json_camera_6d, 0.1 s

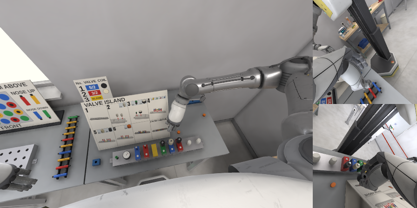R 84 110 669, -16 51 84, -36 77 -53, 17, tips 16 34 134, 25 66 136, 6 67 135, -11 47 60. L -493 288 470, 0 58 81, -98 -15 11, 45, tips 14 -20 134, 26 -81 136, 6 -81 135, -11 -44 71. Base. Head -11 54. Camera 752, 0 -58 -81
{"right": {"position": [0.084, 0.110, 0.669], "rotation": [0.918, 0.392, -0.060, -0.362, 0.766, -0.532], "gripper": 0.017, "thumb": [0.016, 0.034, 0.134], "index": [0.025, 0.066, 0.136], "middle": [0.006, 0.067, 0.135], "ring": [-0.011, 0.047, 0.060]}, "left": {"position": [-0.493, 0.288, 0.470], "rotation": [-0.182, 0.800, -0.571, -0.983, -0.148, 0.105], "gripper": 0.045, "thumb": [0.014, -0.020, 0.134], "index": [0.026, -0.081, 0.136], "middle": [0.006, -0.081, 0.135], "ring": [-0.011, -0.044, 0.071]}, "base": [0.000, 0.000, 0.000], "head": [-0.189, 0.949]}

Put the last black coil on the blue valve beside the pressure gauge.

{"right": {"position": [0.035, 0.129, 0.645], "rotation": [0.920, 0.390, -0.052, -0.353, 0.762, -0.542], "gripper": 0.002, "thumb": [0.017, 0.054, 0.127], "index": [0.023, 0.055, 0.131], "middle": [0.006, 0.059, 0.131], "ring": [-0.011, 0.047, 0.060]}, "left": {"position": [-0.493, 0.288, 0.470], "rotation": [-0.182, 0.800, -0.571, -0.983, -0.149, 0.105], "gripper": 0.045, "thumb": [0.013, -0.020, 0.134], "index": [0.026, -0.082, 0.136], "middle": [0.006, -0.082, 0.135], "ring": [-0.011, -0.044, 0.071]}, "base": [0.000, 0.000, 0.000], "head": [-0.188, 0.948]}
